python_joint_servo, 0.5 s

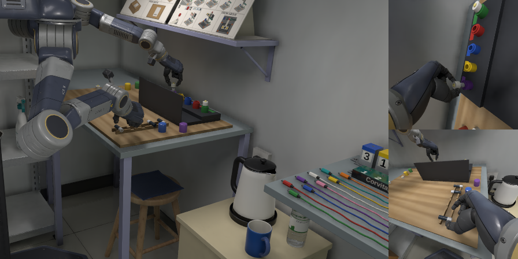R joints 106 53 -129 131 54 -37 39, 327 -84 910, -7 70 -71, 100 10 0, 20, tips 15 22 124, 15 72 125, 7 43 74, -10 40 66, -21 39 60. L joints 34 95 -109 69 68 -39 12, 686 220 946, 23 36 -91, -84 54 0, 8, tips 16 -30 124, 15 -62 125, 7 -45 63, -10 -43 56, -22 -42 51. Torso joints 577. Base. Camera -171 -1325 1368, 51 79 -34, 85 -51 8
right.servo_j([1.858, 0.920, -2.247, 2.278, 0.947, -0.641, 0.688])
right.gripper.move(0.020)
right.move_thumb(0.015, 0.022, 0.124)
right.move_index(0.015, 0.072, 0.125)
right.move_middle(0.007, 0.043, 0.074)
right.move_ring(-0.010, 0.040, 0.066)
right.move_little(-0.021, 0.039, 0.060)
left.servo_j([0.591, 1.652, -1.908, 1.209, 1.193, -0.677, 0.203])
left.gripper.move(0.008)
left.move_thumb(0.016, -0.030, 0.124)
left.move_index(0.015, -0.062, 0.125)
left.move_middle(0.007, -0.045, 0.063)
left.move_ring(-0.010, -0.043, 0.056)
left.move_little(-0.022, -0.042, 0.051)
torso.move(0.577)
base.move(0.000, 0.000, 0.000)

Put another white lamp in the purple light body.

right.servo_j([1.803, 0.862, -2.392, 2.214, 0.674, -0.548, 0.873])
right.gripper.move(0.012)
right.move_thumb(0.015, 0.028, 0.124)
right.move_index(0.015, 0.065, 0.125)
right.move_middle(0.006, 0.044, 0.074)
right.move_ring(-0.010, 0.040, 0.065)
left.servo_j([0.579, 1.632, -1.923, 1.190, 1.178, -0.664, 0.196])
left.gripper.move(0.000)
left.move_thumb(0.016, -0.039, 0.122)
left.move_index(0.016, -0.055, 0.123)
left.move_little(-0.021, -0.041, 0.051)
